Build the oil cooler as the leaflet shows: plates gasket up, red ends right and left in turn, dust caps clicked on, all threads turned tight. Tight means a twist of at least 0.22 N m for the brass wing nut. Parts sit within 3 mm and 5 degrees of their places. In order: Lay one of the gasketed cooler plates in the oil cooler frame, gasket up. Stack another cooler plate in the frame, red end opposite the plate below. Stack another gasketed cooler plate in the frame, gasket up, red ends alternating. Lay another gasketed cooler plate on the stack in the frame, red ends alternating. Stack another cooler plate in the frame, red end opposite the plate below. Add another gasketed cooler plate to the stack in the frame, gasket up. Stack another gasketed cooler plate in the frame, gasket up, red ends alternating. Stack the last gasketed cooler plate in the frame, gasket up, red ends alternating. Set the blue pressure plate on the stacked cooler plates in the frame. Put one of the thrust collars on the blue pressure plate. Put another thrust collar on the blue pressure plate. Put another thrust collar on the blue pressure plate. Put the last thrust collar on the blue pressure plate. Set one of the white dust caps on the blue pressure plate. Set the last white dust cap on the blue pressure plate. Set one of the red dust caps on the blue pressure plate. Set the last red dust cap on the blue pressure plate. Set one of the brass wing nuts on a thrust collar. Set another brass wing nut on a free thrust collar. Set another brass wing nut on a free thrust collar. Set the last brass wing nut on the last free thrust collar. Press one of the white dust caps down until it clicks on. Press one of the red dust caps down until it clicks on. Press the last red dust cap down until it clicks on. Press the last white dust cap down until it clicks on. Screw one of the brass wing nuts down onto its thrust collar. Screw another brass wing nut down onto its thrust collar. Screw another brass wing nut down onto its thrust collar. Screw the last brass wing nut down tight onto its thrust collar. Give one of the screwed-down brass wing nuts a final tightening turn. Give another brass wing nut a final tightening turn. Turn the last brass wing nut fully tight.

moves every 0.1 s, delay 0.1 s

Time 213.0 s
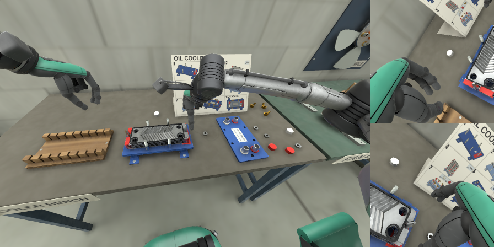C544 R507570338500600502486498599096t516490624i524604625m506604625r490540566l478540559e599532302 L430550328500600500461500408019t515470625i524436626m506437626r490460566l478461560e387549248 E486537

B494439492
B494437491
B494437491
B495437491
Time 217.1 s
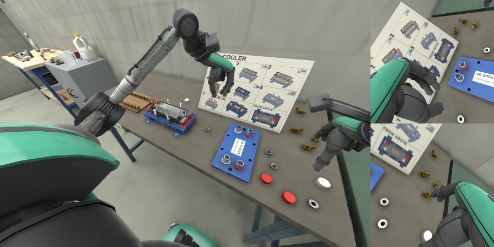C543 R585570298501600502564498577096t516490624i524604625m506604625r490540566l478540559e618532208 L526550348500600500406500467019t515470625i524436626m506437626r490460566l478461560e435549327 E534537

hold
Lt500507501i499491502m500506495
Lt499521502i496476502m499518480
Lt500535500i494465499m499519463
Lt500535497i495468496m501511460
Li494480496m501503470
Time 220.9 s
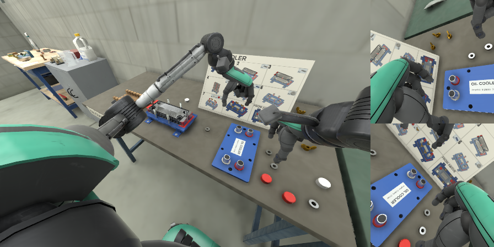C543 R558571303500600500527500596045t515505624i515587626m506544574r490540566l479539559e614533222 L544564349500600500400500506043t515493624i515413625m506456574r490460566l479461560e451554328 E534537

R481501504500491501500t500504500i500495500 L513510501500507500500t500496500i500505500
R481501503500492501500t500506500i500495500 L512510501500507500500t500494500i500505500
R482502503500492500500t500504500i500495500 L512510501501507500500t500496500i500505500
R483505503500492500500t500506500i500495500 L511512501501507500500t500497500i500505500
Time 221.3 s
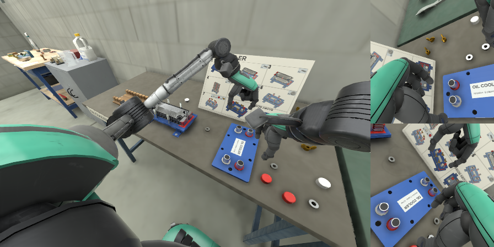C543 R549572305500600500513500599035t515512624i515580626m506544574r490540566l479539559e612534228 L550569350500600499402500519035t515488624i515419625m506456574r490460566l479461560e459555327 E534537

R485510503500493500500t500503500i500495500 L510516500500506499500t500497500i500505500
R488515503500495500500t500503500i500496500 L508521500500505500500t500497500i500504500
R492524502500497500500t500504500e498508502 L505528501500504500500t500496500i500503500
R496531501t500502500i500497500e499511499 L502533501t500499500i500501500
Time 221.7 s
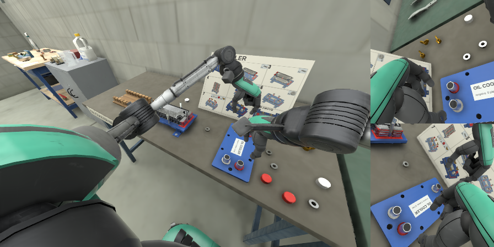C543 R543577307500600500504500600028t515516624i515575626m506544574r490540566l479539559e610537231 L555577350500600500404500527029t515484624i515425625m506456574r490460566l479461560e462558326 E534537

R498536500501499500500t501508499i501491499m500500498r500500498l500500499e500516497 L500537500t500495499i500506499m500500499r500500499
R499537499t500501500i500498500m499500500r500500499l500499500e500518496 L500536499t500499500i500501500m500500501r499500500
R500524499i500502500m500500501r500500501 L500523499t500496500i500504500m501500500r499500500
Rr500500501l500500501 L500508500t500500501i500498500m500500501r500500501
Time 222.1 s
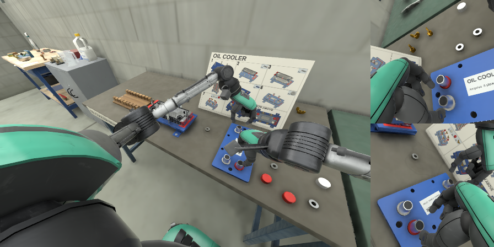C543 R542592306500600500502500600020t515521624i516570625m506543573r490540565l479539559e610543230 L555592350500600499404500528024t515481624i515428625m506456574r490460566l479461560e460563324 E534537

R500500500
Lt500501500
hold
hold
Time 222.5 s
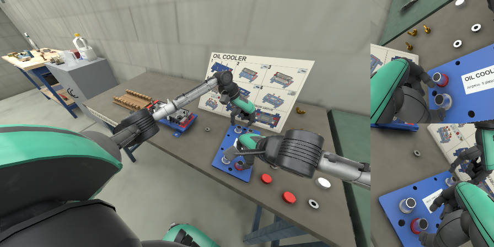C543 R542592307500600500502500600024t515519624i515574625m506544575r490540566l479539560e610543230 L555593350500600500404500528025t515481624i515426625m506456575r490460566l479461560e460563324 E534537

hold
R500499500
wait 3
R501506499 L500507501
R502512499 L500515503501500500500
R502515499 L500519502
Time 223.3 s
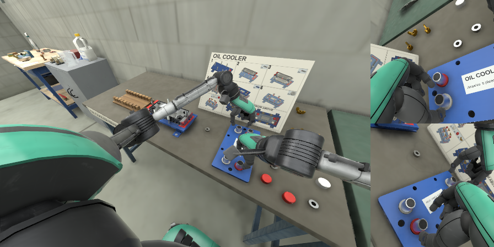C543 R542594307500600500502500600024t515519624i515574625m506544575r490540566l479539560e610544229 L555595351500600500404500528025t515481624i515426625m506456575r490460566l479461560e460564323 E534537

R502515499 L500516501
R501514499 L500510499
R500512499
R500507499
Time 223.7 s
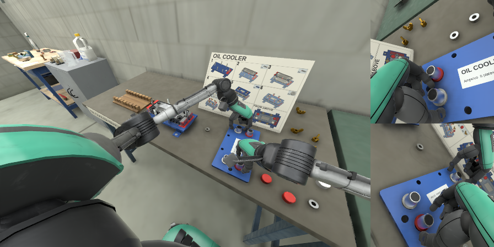C543 R543600306500600500502500600024t515519624i515574625m506544575r490540566l479539560e610547228 L555600351500600501404500528024t515481624i515427625m506456575r490460566l479461560e460566322 E534537

hold
Li500498501
R500500500t500504500i500497500 Lt500497500i500501501
Rt500506500i500495500 Lt500495500i500504500
Rt500506500i500495500 Lt500495500i500506500
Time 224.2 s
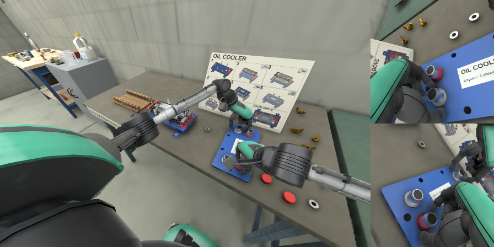C543 R543601306500600500502500600024t515520624i515574625m506544575r490540566l479539560e610548228 L555600351500600500404500528024t515480624i515427626m506456574r490460566l479461560e460566322 E534537

Rt500505500i500495500 Lt500495500i500506500
Rt500505500i500495500 Lt500496500i500505500
Rt500504500i500495500 Lt500496500i500506500
Rt500504500i500495500 Lt499496500i500506500
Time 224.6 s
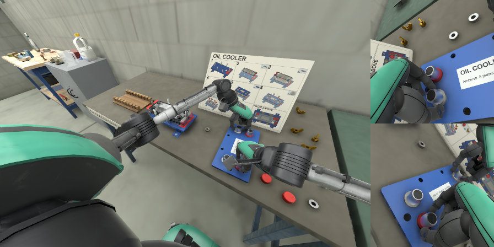C543 R543601306500600500502500600013t515527625i515567626m507544575r490540566l479539560e610548228 L555600351500600500404500528014t515474624i515434626m506456574r490460566l479461560e460566322 E534537

Rt500499500i500495500 Lt500496500i500501500
Rt500501500i500498500 Lt500498500
R500500500t501515495i502486495m500500498r500500499l500500499 Lt501486496i502516495m500500498r500500498l500500499
Rt503530489i505473488m500500497r500500497l501500497 Lt503473490i505530488m500500497r500500497l501500497
Rt505539482i507464481m500500497 Lt504463482i508539479
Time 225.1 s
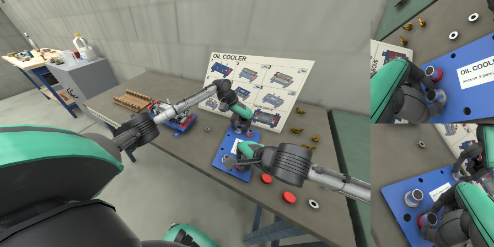C543 R543602306500600500502500600008t515529624i515562625m507544573r490540565l479539559e610548228 L555600351500600500404500528009t515470624i515437626m506456573r490460565l479461558e460566322 E534537

Rm500500497r500500497 Lt504464483i508538480m500500497r500500497
Rm500500497r500500497l501500498 Lt504463483m500500497r500500497l501500497
Rm500500497l500500498 Lt505464483i508538480m500500497
Rm500500497r500500497l500500498 Lm500500497r500500497
Rm500500497r500500497l500500498 Lm500500497r500500497l500500498
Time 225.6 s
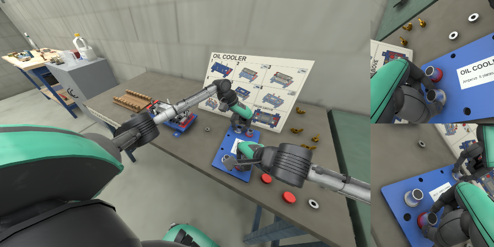C543 R543602306500600500502500600007t515530624i516562625m507544569r490540561l479539555e610548228 L555600351500600500404500528008t515469624i515437625m506456569r490460561l479461555e460566322 E534537

hold
Rm500500497r500501497l500501498 Lm500500497r500499497l500499498
hold
Rm500500497l500501498
Lm500499497r499499499l500499499
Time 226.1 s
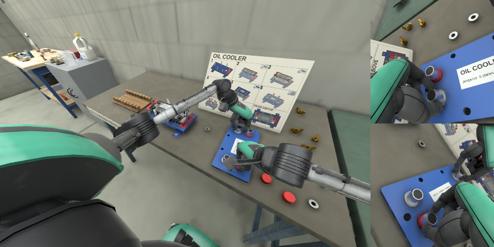C543 R543602306500600500502500600007t515530624i516562625m507544565r490541557l478540552e610548228 L555600351500600500404500528008t515469624i515437625m506456565r490459557l479460552e460566322 E534537

Rm500501498r500501499l500501499
hold
Lr500499499l500499499
R500498500r499501499 L500499501
R499494500 L500494501
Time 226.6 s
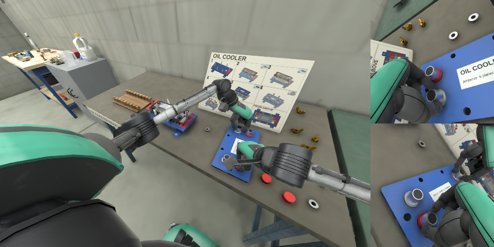C543 R543601306500600500502500600008t515531624i516562625m507545563r490542556l478541551e610548228 L555600351500600500404500528008t515469624i515437625m506455563r490458556l478458551e460566322 E534537

R499487500 L500487500
R499475500500500500500 L500475500
R499464499e503481503 L500463499
R499456498e503479503 L500454498
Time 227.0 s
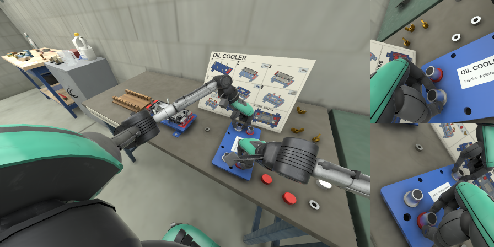C543 R543594306500600500502500600008t515531624i516562625m507545563r490542556l478541551e610544228 L555593351500600500404500528008t516469624i515437626m506455562r490458556l478458551e460563323 E534537

R499456498e502481503 L499455498
R499459498e501482503 L500458499
R499463498e500483503 L499463499
R499467499500497500500e501485501 L495466501500497500500
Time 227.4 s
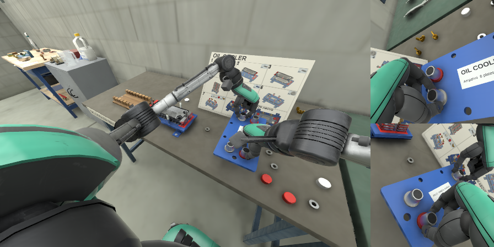C543 R543579306500600500502500600008t515531624i516562625m507545563r490542556l478541551e611537229 L555578351500600500404500528008t516469624i515437625m506455562r490458556l478458551e462557326 E534537

R499472500500493500500e502488499 L489471502500493500500
R499482501500488500500e503494496 L479481504500488500500
R499489502500484500500e503498494 L472489507500483500500
R499494504500481500500e502500495 L468494508500480500500
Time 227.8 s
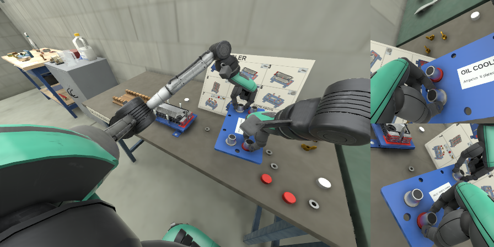C543 R543572307500600500486500599008t515531624i516562625m507545563r490542556l478541551e611534228 L547571353500600500401500512008t516469624i515437626m506455562r490458556l478458551e454556327 E534537

R498495505500480500500e501501498 L467495506500480500500
R499496505500483500500e501502499 L472496504500483500500
R499496504500487501500e500501500 L479496502500487500500
R499496501500492501500 L488495501500493500500
